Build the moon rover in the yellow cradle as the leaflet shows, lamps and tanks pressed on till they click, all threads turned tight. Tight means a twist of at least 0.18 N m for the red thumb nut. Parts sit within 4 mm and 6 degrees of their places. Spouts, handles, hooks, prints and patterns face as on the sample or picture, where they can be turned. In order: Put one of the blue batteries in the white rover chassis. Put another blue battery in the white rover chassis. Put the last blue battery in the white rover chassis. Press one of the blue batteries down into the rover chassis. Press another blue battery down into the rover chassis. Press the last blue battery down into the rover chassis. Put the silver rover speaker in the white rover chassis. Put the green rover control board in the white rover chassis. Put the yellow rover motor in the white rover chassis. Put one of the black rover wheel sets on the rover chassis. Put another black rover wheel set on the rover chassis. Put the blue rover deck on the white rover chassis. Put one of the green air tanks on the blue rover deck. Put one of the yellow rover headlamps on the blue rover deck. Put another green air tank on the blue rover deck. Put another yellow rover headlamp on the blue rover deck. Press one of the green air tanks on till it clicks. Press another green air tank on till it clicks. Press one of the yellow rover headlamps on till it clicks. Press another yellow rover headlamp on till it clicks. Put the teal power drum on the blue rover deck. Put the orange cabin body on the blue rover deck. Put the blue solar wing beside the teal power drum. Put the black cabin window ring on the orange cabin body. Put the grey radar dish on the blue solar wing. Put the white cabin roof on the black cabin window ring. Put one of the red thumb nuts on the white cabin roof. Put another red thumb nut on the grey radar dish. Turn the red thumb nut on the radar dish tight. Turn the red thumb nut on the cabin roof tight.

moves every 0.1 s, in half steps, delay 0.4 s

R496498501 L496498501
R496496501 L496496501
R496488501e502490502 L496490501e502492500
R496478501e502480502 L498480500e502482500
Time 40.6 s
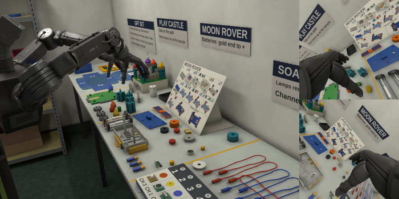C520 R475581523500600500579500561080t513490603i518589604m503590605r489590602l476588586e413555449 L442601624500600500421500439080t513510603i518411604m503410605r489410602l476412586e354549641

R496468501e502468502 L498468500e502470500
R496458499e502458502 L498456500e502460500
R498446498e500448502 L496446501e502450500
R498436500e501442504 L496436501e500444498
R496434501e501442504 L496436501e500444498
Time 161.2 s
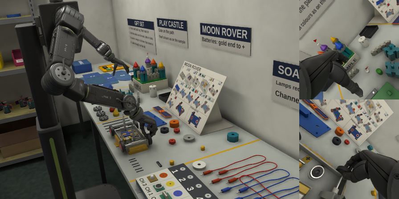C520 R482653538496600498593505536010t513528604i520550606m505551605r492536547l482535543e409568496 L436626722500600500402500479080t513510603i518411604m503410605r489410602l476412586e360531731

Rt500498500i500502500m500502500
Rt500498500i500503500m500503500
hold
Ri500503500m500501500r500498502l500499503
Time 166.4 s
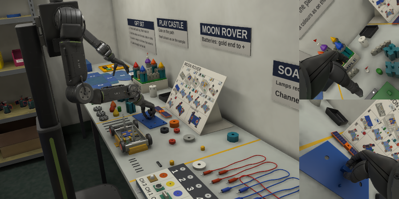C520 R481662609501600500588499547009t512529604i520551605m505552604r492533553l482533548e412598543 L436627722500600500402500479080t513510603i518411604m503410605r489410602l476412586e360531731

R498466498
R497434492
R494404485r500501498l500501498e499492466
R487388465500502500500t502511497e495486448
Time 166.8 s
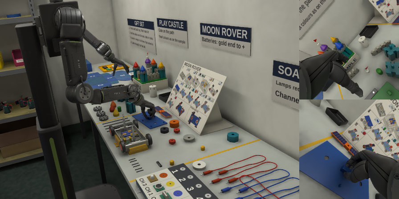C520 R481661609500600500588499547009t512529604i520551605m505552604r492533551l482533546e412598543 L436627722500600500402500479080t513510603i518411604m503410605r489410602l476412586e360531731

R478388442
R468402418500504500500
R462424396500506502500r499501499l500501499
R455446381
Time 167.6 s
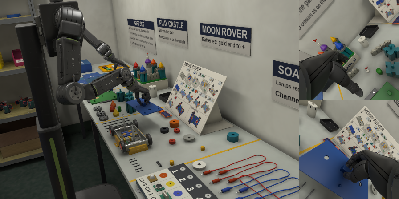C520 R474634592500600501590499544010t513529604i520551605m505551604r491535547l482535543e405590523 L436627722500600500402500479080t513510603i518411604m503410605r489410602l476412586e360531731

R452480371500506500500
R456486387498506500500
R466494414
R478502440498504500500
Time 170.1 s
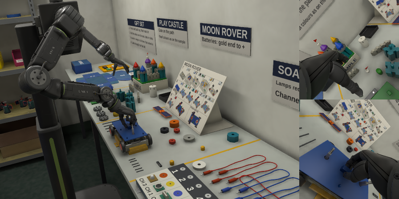C520 R459646553500600499593501536010t513529604i520550605m505551604r491535547l482535542e385568503 L435626722500600500402500479080t513510603i518411604m503410605r489410602l476412586e360531731

R498528500
R498520498
R500514498
hold
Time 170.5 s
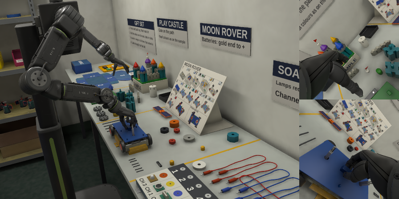C520 R459649553500600498594501535010t513529604i520550605m505551604r491535547l482535542e385570504 L435626722500600500402500479080t513510603i518411604m503410605r489410602l476412586e361531731

Rt501509497i499495499m500497499r500501500
Rt500503500i500498500m500499500
Rt500499500i500501500m500501500r500499500
Rt500499500m500501500r500499500
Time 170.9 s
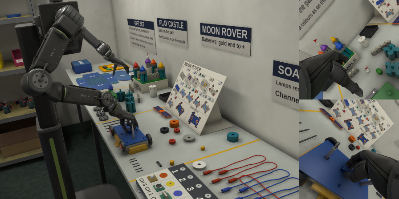C520 R459652553500600498594501535010t513529604i520550605m505551604r491535547l482535542e385572506 L435626722500600500402500479080t513510603i518411604m503410605r489410602l476412586e361531731

Rt500498500i500502500m500502500
Rt500498500i500502500m500502500
hold
Rt500498500r500500502l500500502
Ri500501500r500499503l500499503
Rr500499506l501498505
Rl500499503
Rl501498503
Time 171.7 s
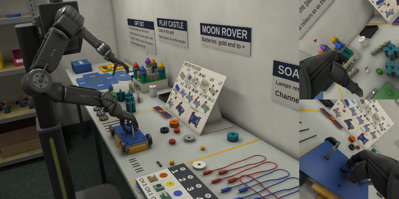C520 R459652553500600498594501535016t512525605i520554605m505554605r491535547l482535542e385572506 L435626722500600500402500479080t513510603i518411604m503410605r489410602l476412586e361531731

Rr500500502l501499502
Ri499501500r500500502l501499502
hold
Rm500501500r500500501
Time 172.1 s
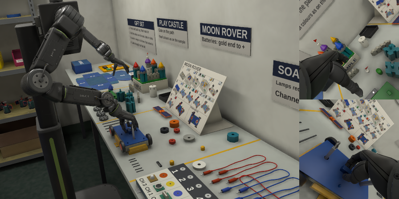C520 R459652553500600498594501535017t512524605i520554605m505554605r491534553l482533547e385572506 L435626722500600500402500479080t513510603i518411604m503410605r489410602l476412586e361531731

Rl500501501
R498486500
R498464500
R495434511500498500500
R492406529500494500500
R484404561500486500500t500494500i500505500m500505500e509480479
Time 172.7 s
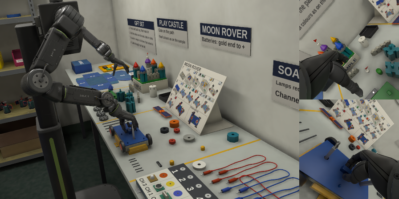C520 R459651553500600498594501535018t512524605i520555605m505555605r492534555l482533550e385572506 L435626722500600500402500479080t513510603i518411604m503410605r489410602l476412586e361531731

R476422592500476500500t500493500i500506500m500506500e518506496
R470452617502470500500e525534519
R466480632502466500500
R464500638502466502500
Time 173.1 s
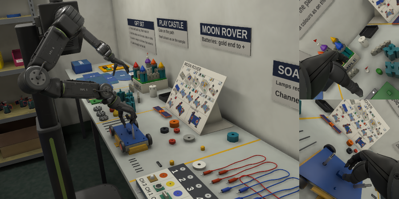C520 R458638557500600498592501538021t512523605i520556605m505556605r492534555l482533550e384568502 L435626722500600500402500479080t513510603i518411604m503410605r489410602l476412586e361531731

R465510640502464502500
R465512640502464502500
R463514640502464500500
R463514642502464500500
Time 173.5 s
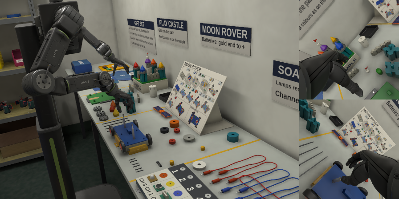C520 R453633578500600498584501554031t512517605i520561605m505561605r492534555l482533550e388575508 L436626722500600500402500479080t513510603i518411604m503410605r489410602l476412586e361531731

R463514642502464500500
R463514642502464502500
R465512642504464501500
R465514642504464501500e555540595
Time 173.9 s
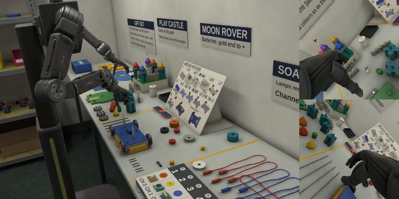C520 R447635601500600498572501569031t512517605i520561605m505561605r492534555l482533550e393587521 L436626722500600500402500479080t513510603i518411604m503410605r489410602l476412586e361531731

R463518640504464499500e583534590
R466532632502466500500e589526587
R468554619502468500500e573518589
R475566594502474500500
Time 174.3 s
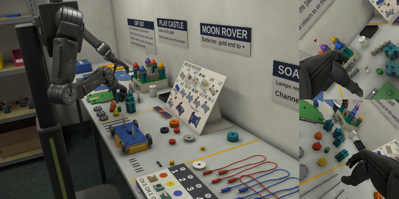C520 R442638625500600499557501582031t512517605i520561605m505561605r492534555l482533550e399595537 L435627722500600500402500479080t513510603i518411604m503410605r489410602l476412586e361531731

R482568563
R490554532502492502500
R496534513
R498518502
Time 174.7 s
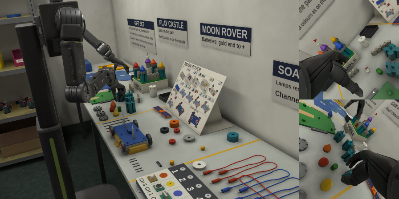C520 R437645645500600499541501591031t512517605i520561605m505561605r492534555l482533550e411599551 L436627722500600500402500479080t513510603i518411604m503410605r489410602l476412586e361531731

hold
R500502498
hold
hold
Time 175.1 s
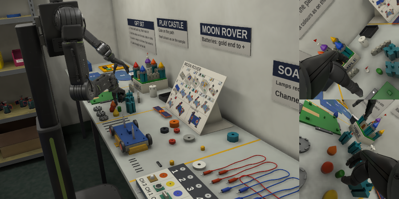C520 R436653650500600500538500593031t512517605i520561605m505561605r492534555l482533550e413599555 L435626722500600500402500479080t513510603i518411604m503410605r489410602l476412586e360531731

R497516496500498498500
R497530494
R497540496
R499538496t501504500i500497500m500498500
R500530498t501506500i500495500m500492500
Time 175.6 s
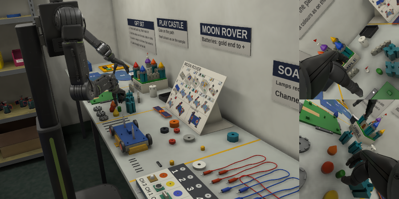C520 R436653650500600500537500593031t512517605i520561605m505561605r492534555l482533550e413599555 L436627722500600500402500479080t513510603i518411604m503410605r489410602l476412586e360531731

R500518498t500506500m500491500
Rt500505500i500495500m500496500
R500502498t500504500i500495500m500497500
Rt500501500i500499500m500499500
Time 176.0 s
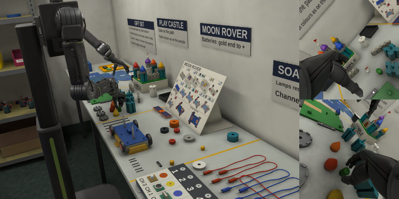C520 R436660650500600500537500593026t513520605i520559605m505559605r492534555l482533550e413599556 L436627722500600500402500479080t513510603i518411604m503410605r489410602l476412586e360531731

Rt500505498i500499499m500496499r500500499l500500499
Rt501509497i500497499m500495498r500500497l500500498
hold
Rt500509498i499496499m499495498l501500498
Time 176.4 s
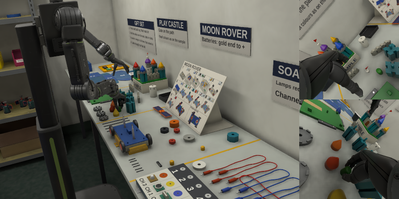C520 R436661650500600500537500593018t513524605i520554606m506554605r492534555l482533550e413599557 L435626722500600500402500479080t513510603i518411604m503410605r489410602l476412586e360531731

Rt500508498r500500498l501500498
Rr500500498
Ri500496499r500500498l500500498
R500486498
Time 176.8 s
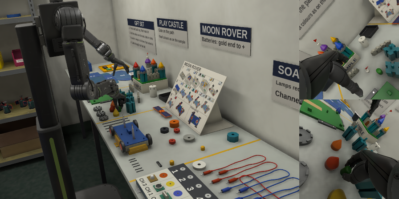C520 R436661650500600500537500593016t513525604i520554605m506553605r492534553l482533548e413599557 L436627722500600500402500479080t513510603i518411604m503410605r489410602l476412586e360531731

R500464498r500500498l500500498
R501432492
R503400479500504500500
R512390456500508500500
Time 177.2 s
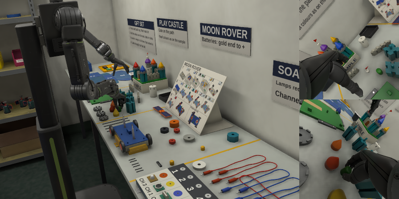C520 R436661650500600500537500593016t513525604i520554605m505553605r492533550l482533546e413599557 L436627722500600500402500479080t513510603i518411604m503410605r489410602l476412586e360531731

R522396428500512500500t500509498r500501499l500501499
R533422401500516500500t500510497i499495499m500494498
R540452379500520500500t501511497r500501499l500501499
R545476369500522500500r500501499l500501499
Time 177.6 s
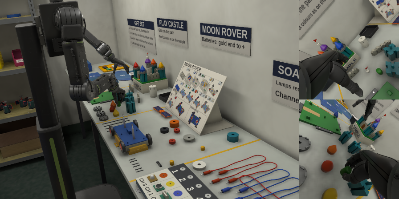C520 R437647647500600500538500592016t513525604i520554605m505553605r492533549l482533544e412599552 L436627722500600500402500479080t513510603i518411604m503410605r489410602l476412586e360531731

R546490364500522500500
R548498362500522500500m500494498r500501499
R547502360498522500500e506444384
R547502360498522500500
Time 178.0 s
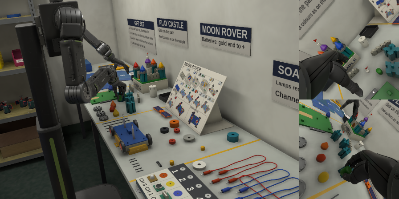C520 R443637629500600500548500588015t513525604i520554605m505553605r492534548l482535543e411596536 L436627722500600500402500479080t513510603i518411604m503410605r489410602l476412586e360531731

R548502362500522500500
R548500362500522498500
R548502362500524498500
R546502364500524498500
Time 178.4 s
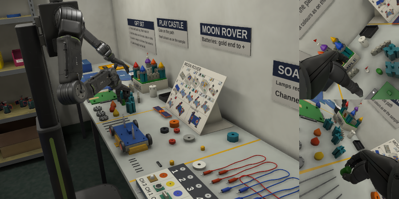C520 R450637607500600500558500581015t513525604i520554605m505552605r492535547l482535543e411587517 L436627722500600500402500479080t513510603i518411604m503410605r489410602l476412586e360531731

R546502364498522500500
R546508364498522500500
R547518368498522500500
R539530388500520498500
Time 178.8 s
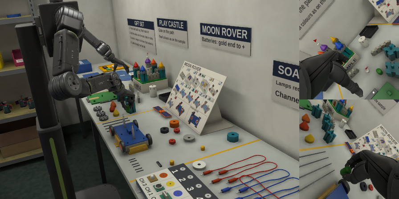C520 R458637584500600501569500572015t513525604i520554605m505552605r492535547l482535543e411574501 L436626722500600500402500479080t513510603i518411604m503410605r489410602l476412586e361531731

R525538420
R514536452500508498500
R505526475498504500500
R503516490
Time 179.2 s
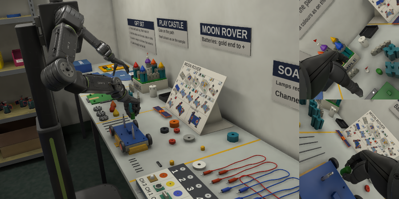C520 R466640562500600500577500564015t513525604i520554605m505552605r492535547l482535543e412561492 L436626722500600500402500479080t513510603i518411604m503410605r489410602l476412586e360531731

hold
hold
hold
R498500498
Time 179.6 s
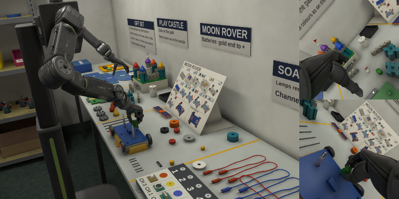C520 R467645556500600500579500561015t513525604i520554605m505552605r492535547l482535543e411561491 L436626722500600500402500479080t513510603i518411604m503410605r489410602l476412586e360531731

Rt500511497i499494498r499501500
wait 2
R500510498
R500520498
R500522498
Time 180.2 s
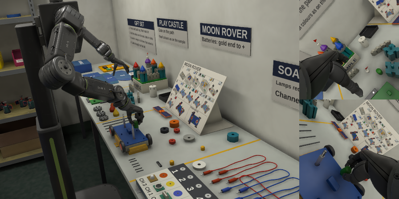C520 R467645556500600500579500561015t513525604i520554605m505552605r491536547l482535543e411561492 L436626722500600500402500479080t513510603i518411604m503410605r489410602l476412586e361531731

R502518498
R500512498
R498508498
R498504498
